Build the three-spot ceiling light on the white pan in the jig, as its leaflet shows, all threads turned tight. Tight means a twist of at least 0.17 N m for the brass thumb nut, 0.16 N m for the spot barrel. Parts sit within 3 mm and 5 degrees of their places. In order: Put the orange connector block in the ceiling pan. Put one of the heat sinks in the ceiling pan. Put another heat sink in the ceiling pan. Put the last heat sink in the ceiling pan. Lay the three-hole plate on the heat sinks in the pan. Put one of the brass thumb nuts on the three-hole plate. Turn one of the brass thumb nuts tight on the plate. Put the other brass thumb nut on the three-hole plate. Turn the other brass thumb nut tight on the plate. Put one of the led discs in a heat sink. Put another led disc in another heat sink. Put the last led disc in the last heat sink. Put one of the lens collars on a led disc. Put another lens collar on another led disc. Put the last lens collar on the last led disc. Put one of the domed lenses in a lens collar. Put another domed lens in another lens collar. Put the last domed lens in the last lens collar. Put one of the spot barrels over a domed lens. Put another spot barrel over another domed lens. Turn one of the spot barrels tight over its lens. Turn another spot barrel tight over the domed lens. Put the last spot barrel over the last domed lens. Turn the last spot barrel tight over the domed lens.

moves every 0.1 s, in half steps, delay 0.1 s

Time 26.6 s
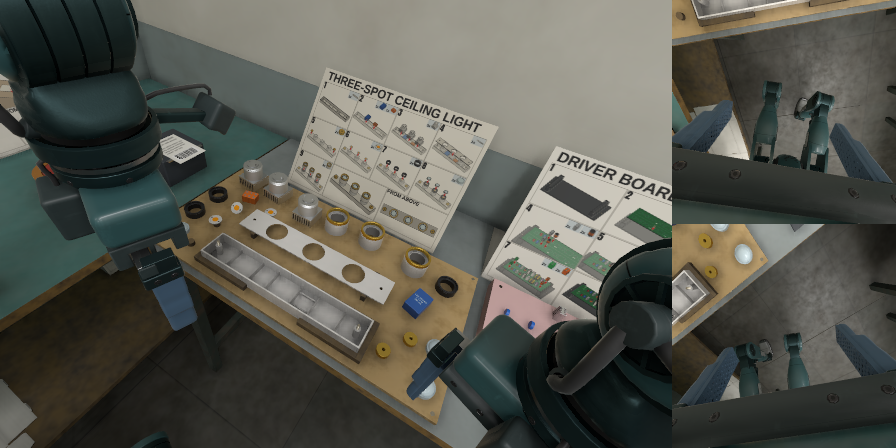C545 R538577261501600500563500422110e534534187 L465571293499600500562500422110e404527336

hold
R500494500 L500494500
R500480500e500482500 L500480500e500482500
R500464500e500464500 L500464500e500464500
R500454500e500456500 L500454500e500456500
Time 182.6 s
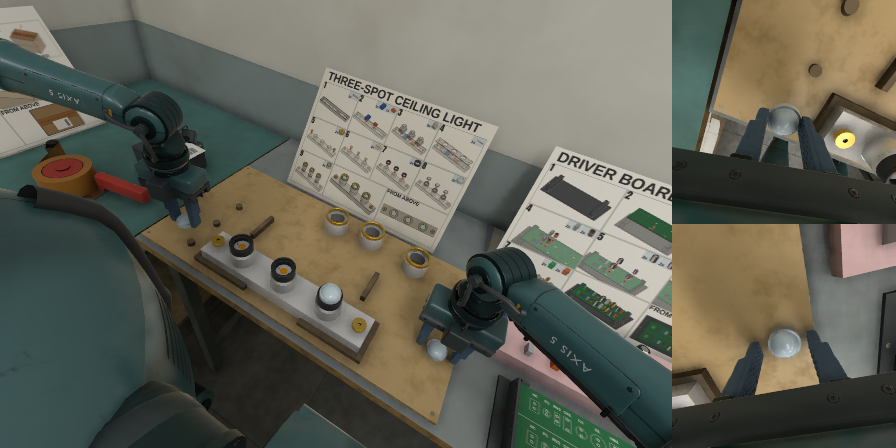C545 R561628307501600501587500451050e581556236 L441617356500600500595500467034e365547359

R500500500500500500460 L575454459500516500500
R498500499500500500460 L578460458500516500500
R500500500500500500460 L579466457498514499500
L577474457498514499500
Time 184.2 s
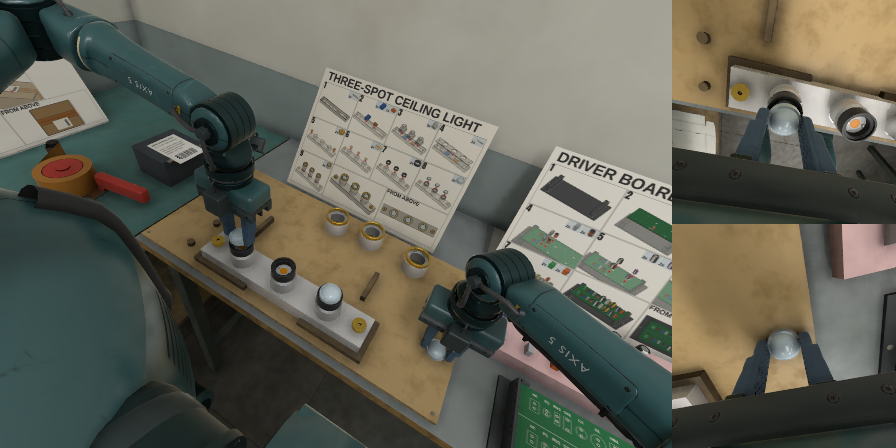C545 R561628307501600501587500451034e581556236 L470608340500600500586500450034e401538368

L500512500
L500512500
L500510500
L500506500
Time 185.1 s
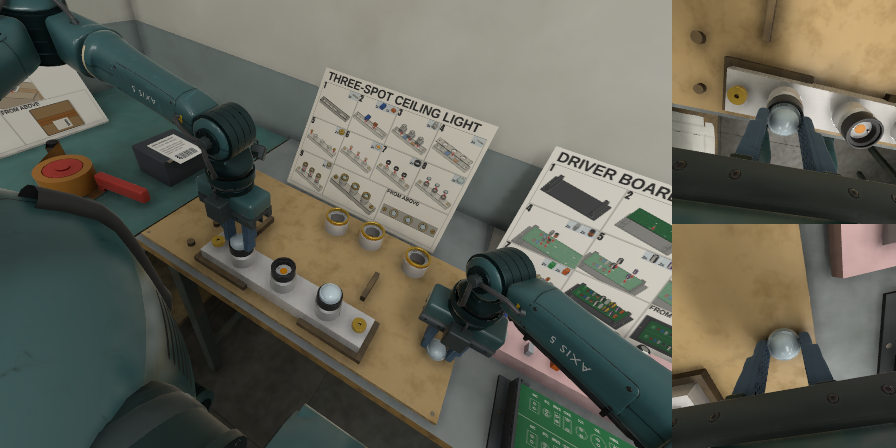C545 R560626307501600501587500451034e581555236 L470611340500600500586500449037e401540368

R444426518 L499496502
R424434526e496472552 L494476505
R412446532e494470565 L482454511500500500524
R403458533 L453452527
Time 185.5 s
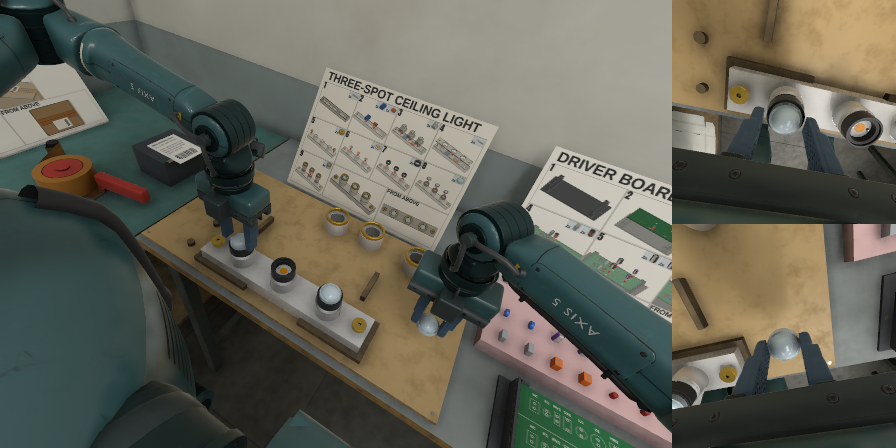C545 R549611311501600501587500451034e581550242 L469609341500600500586500450044e400539368

R401470533 L423460543
R397476535 L408470551e385498474
R397482535 L405480551e386506466
R397488535 L405486554e394516459
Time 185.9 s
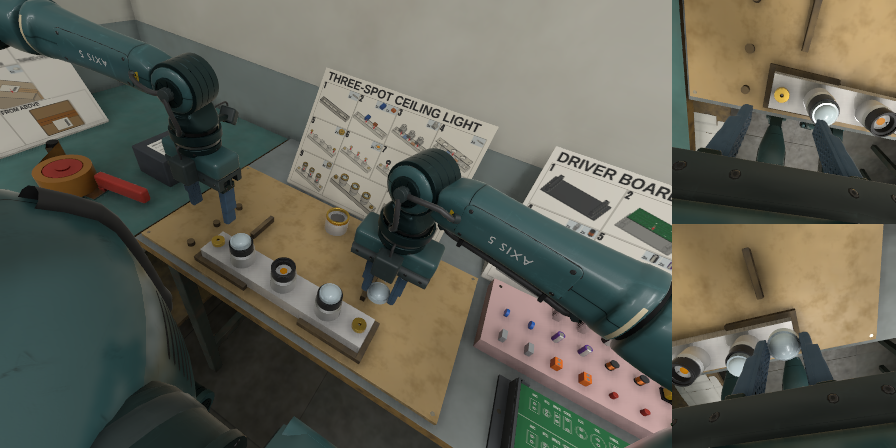C545 R525602319501600501587499451034e574545266 L452599351500600500586500450068e375537362

R395492537 L404490556e400526453
R397498535 L405496554e408528449
R401506533 L409504552e424524449
R420516528 L426514542
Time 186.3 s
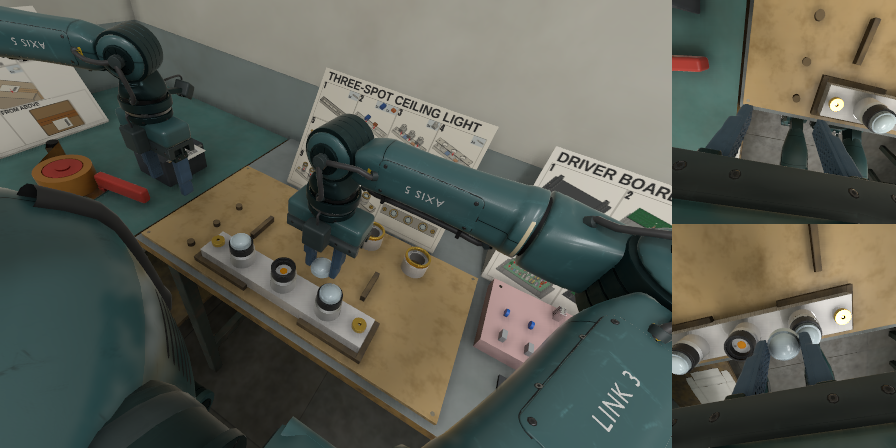C545 R504601326501600500587499451034e565544282 L434598361501600500586499449068e358542354

R442522522 L445520531
R470516510 L471514516
L492504504
hold
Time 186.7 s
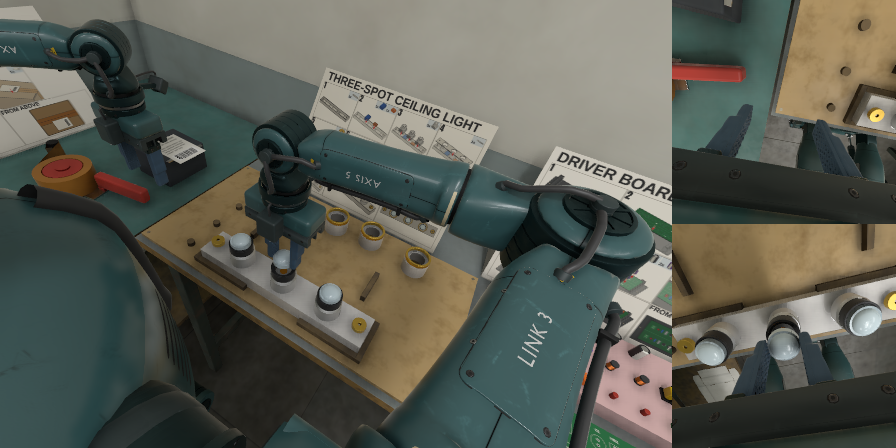C545 R491605331501600501587500451034e555545293 L421601369500600500586500449068e349546347

hold
hold
R500504500
R502510501
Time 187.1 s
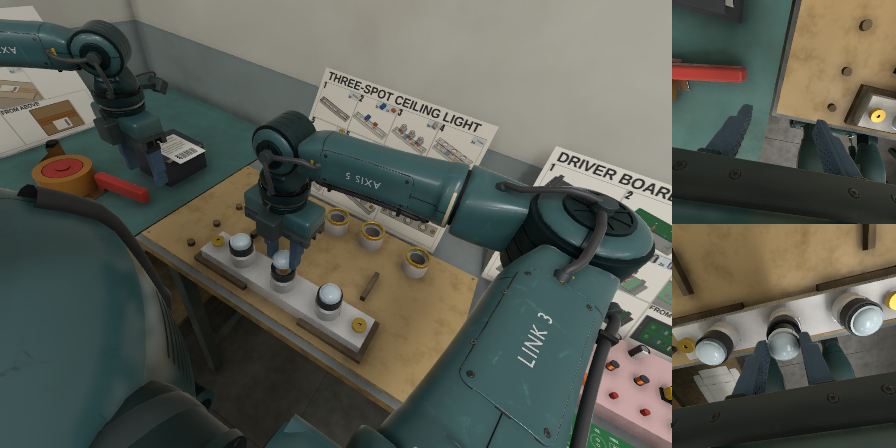C545 R491605331501600501587500451034e556545293 L421601369500600500586500450068e349546347

R500512500
R500512500
R500510500
R500510500
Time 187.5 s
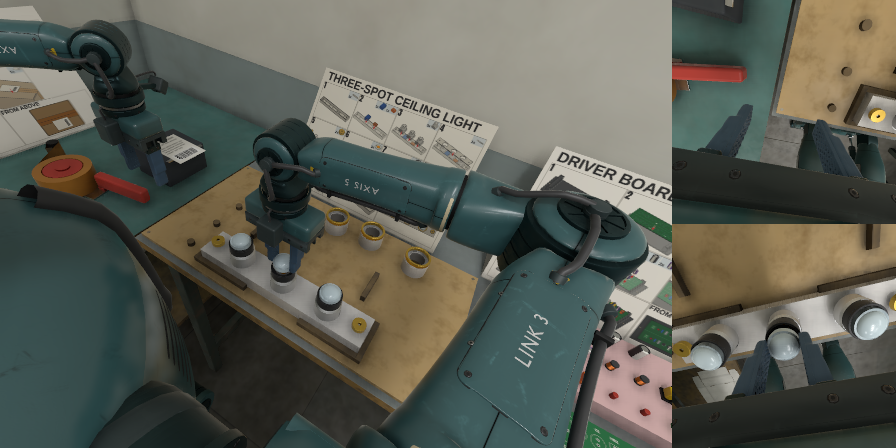C545 R491607331501600501587500451034e556547293 L421601368500600500586500450068e349546347

R500512500
R500510500
R500506500
hold
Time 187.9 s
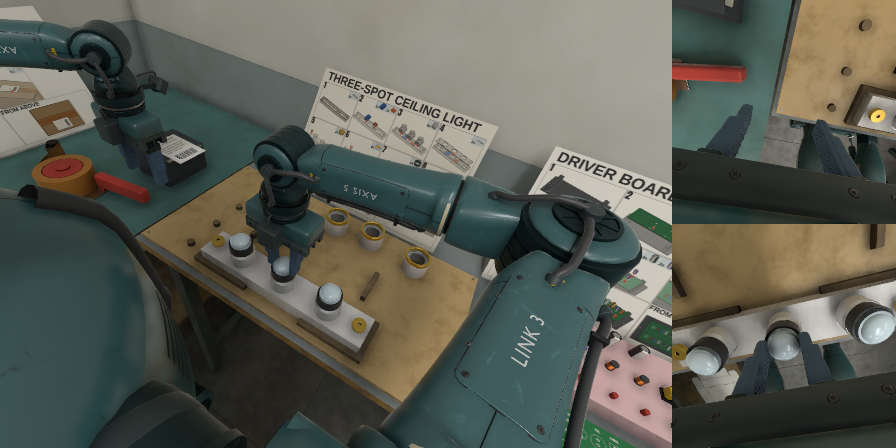C545 R491610331501600501587500451034e556548293 L421601368500600500586500450068e349546347

hold
R500502500500500500510
hold
R500500500
hold
